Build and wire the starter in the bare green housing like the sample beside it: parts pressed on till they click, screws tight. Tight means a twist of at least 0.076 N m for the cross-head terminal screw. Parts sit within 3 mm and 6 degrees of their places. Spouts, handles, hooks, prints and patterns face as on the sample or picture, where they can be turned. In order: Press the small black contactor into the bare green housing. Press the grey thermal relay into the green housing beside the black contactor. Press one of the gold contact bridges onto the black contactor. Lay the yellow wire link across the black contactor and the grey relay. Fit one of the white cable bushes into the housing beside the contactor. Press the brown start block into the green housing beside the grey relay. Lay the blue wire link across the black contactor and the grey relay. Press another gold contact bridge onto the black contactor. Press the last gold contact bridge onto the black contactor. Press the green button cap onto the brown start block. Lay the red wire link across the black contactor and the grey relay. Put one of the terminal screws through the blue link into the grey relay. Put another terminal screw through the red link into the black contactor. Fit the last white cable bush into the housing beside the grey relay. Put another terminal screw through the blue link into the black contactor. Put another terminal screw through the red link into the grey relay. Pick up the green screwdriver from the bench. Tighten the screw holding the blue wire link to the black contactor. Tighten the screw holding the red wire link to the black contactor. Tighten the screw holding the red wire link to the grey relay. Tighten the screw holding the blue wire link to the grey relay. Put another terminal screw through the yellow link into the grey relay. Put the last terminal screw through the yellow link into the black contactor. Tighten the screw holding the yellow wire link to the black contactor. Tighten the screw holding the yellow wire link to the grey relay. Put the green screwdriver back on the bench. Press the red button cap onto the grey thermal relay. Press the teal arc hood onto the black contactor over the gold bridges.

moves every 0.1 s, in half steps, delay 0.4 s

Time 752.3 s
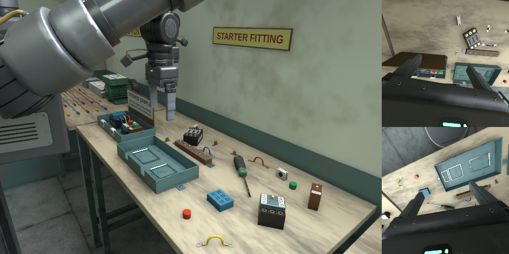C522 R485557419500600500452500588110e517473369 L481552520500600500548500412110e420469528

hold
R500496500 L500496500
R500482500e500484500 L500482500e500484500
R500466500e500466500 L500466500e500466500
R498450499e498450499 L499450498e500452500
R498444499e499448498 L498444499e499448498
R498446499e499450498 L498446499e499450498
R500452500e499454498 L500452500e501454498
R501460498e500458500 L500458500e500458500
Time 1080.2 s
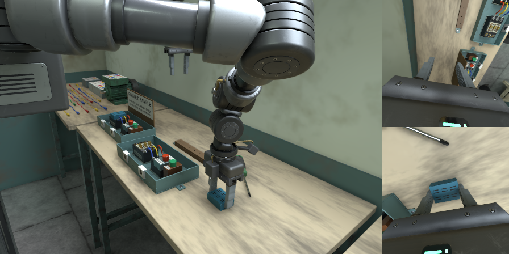C522 R526610396500600500553500415059e535502348 L492546514500600500416500446053e433461523

R459446542500530500500e498462544
R435466565499544502500
R419480585499554502500
R409490596498562499500 L499500502
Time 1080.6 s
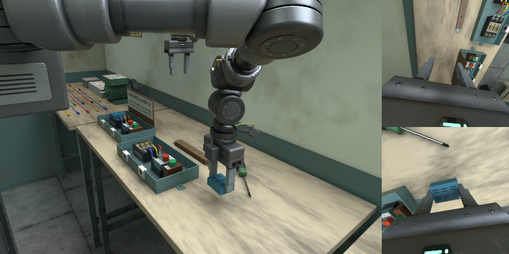C522 R525596397501600501550500414059e535492348 L492546514500600500416500446053e433461523

R404496599498566499500
R401498600500568500500e468508633
R402496598502568501500
R401496600502568501500
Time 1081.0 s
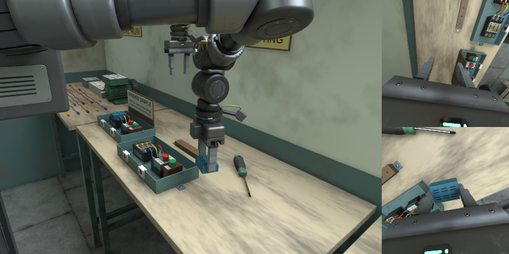C522 R512589411500600500521500402059e534491366 L492546514500600500416500446053e432461523

R401498600500568500500e439510623
R403498600500568500500e427492622
R406498597500566500500e423492610
R415504586502558501500e426508590
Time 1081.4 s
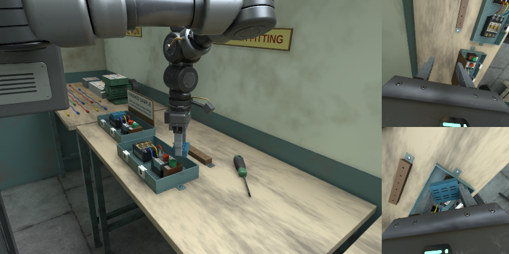C522 R493588430500600500476500403059e526493392 L492547514500600500416500446053e433461523

R429514572502550501500
R452524548502536501500
R469528531500524500500
R486526514
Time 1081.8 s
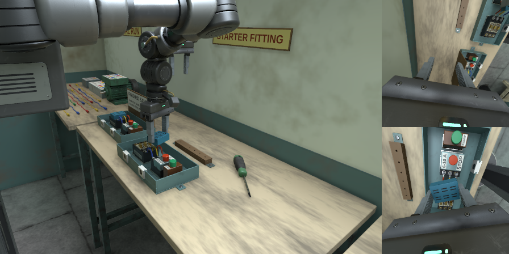C522 R474588450500600499436499424059e511493415 L492547514500600500416500446053e433461523

R495520507
R500512500
hold
R501500498
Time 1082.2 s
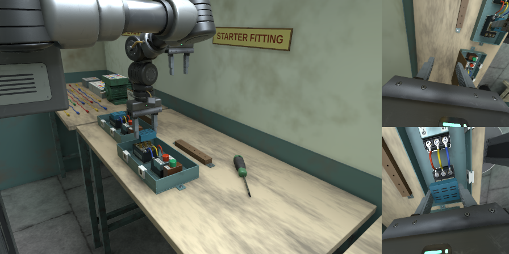C522 R465593459500600499420499440059e504499422 L492547514500600500416500446053e433461523

hold
hold
R500504500
R500510500
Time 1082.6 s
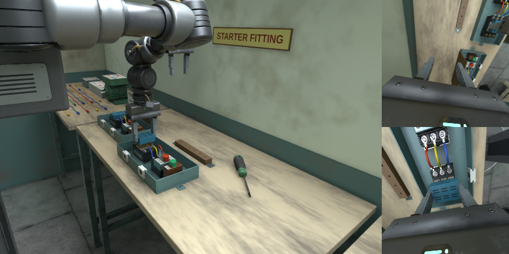C522 R464595460500600499420499440059e503500422 L492547514500600500416500446053e433461523

R500516500
R500522500
R501524498
R499524497500502500500
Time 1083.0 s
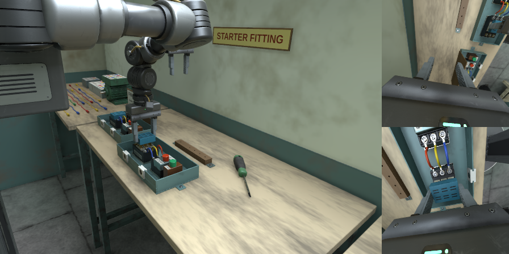C522 R464596460500600499420499440059e503501422 L492547514500600500416500446053e432461523

R500520500
R500518500
R500520500500500500500
R500524500
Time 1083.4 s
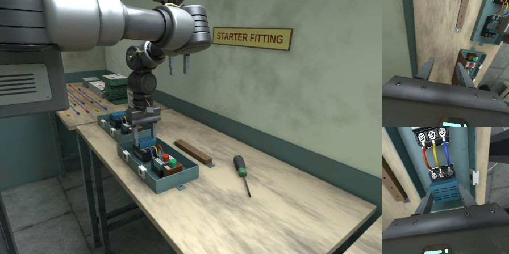C522 R464601460500600499420499440059e503504422 L492547514500600500416500446053e432461523

hold
hold
R500518500
R500512500
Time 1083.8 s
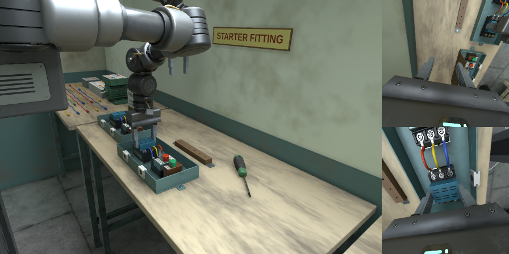C522 R464601460500600500420500441059e503505422 L491546514500600500416500446053e433461523

R500504500
R500500500
R500498500
hold
hold
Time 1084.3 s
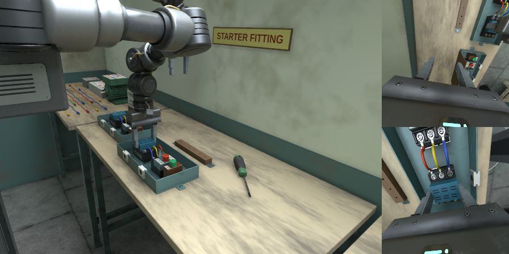C522 R464601460500600500420500441059e503505422 L492547514500600500416500446053e432461523

R500498500500500500511
L500500500
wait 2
R500494500
R500486500
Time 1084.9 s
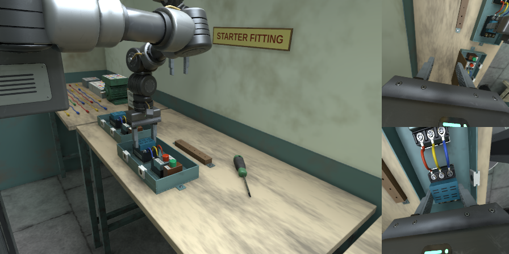C522 R464601460500600500420500441064e503505422 L492546514500600500416500446053e432461523

R501470496
R505450493
R514432480e521442482 Le500498500
R529422462e534418466
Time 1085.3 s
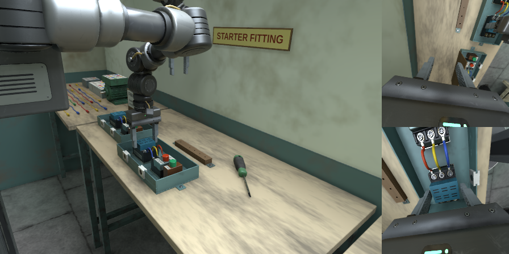C522 R464600460500600500420500440070e503504422 L492546514500600500416500446053e432461523

R543422441e542408450
R552428430e550418433
R545440436500500500510
R535458453
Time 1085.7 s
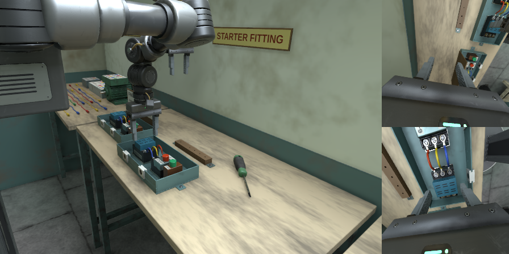C522 R466589457500600500420500441070e507493418 L492547514500600500416500446053e433461523

R519476473
R509492488
R501498498
hold
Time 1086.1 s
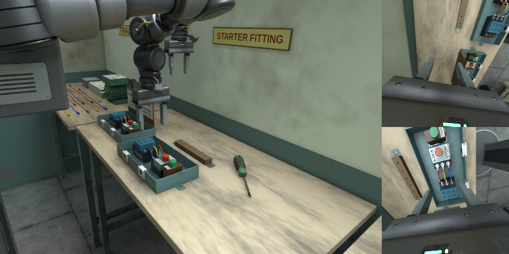C522 R475576445500600501420500441077e516480406 L492546514500600500416500446053e433461523

hold
hold
hold
hold
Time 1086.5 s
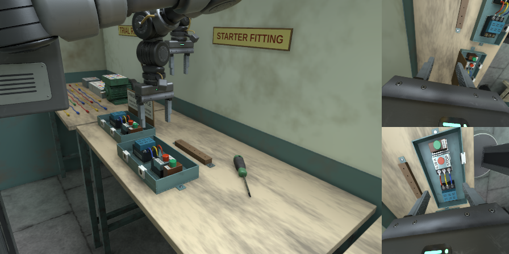C522 R477574443500600500420500440080e517479405 L492547514500600500416500446053e433461523

R500500500
hold
hold
hold
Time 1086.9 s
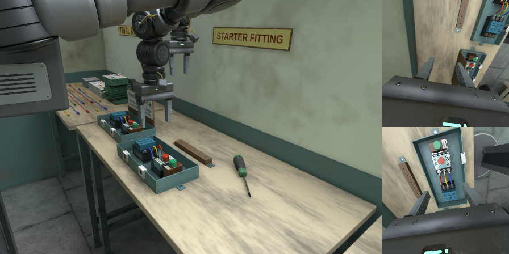C522 R477574442500600500420500441080e517479405 L492546514500600500416500446053e433461523

hold
hold
hold
hold
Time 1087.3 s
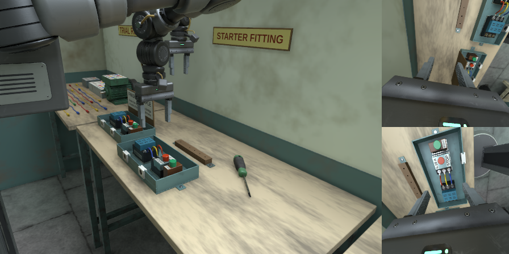C522 R477574443500600500420500440080e517479405 L492547514500600500416500446053e433461523

hold
hold
hold
hold
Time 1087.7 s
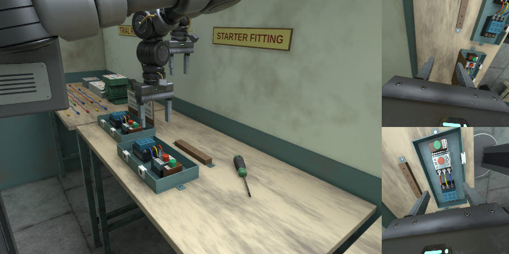C522 R477574442500600500420500440080e517479405 L492547514500600500416500446053e433461523

done
